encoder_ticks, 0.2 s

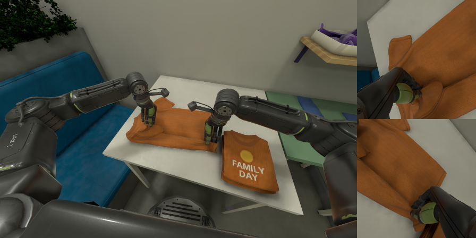R joints 78 33 -82 112 74 -93 77, 387 -74 32, -50 1 -87, 87 1 -50, 0, tips 16 39 125, 21 53 126, 6 51 127, -12 47 122, -28 49 109. L joints 77 48 -78 103 76 -89 54, 446 201 31, -49 0 -87, -87 0 49, 0, tips 14 -41 125, 21 -53 126, 3 -50 127, -13 -47 122, -28 -49 109. Torso joints 306. Base. Head 9 49. Camera 100 12 492, 65 10 -75, 15 -99 0
2936,2419,1119,3322,2893,987,2929,0,16,39,125,21,53,126,6,51,127,-12,47,122,-28,49,109,2922,2593,1160,3222,2912,1030,2660,0,14,-41,125,21,-53,126,3,-50,127,-13,-47,122,-28,-49,109,306,0,0,2048,2145,2603

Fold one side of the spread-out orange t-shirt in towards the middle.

2936,2418,1118,3316,2887,990,2923,0,20,78,105,19,32,116,5,38,119,-12,47,122,-28,49,109,2921,2590,1159,3217,2906,1034,2659,0,20,-80,104,19,-30,115,5,-37,120,-13,-47,122,-28,-49,109,306,0,0,2048,2146,2603
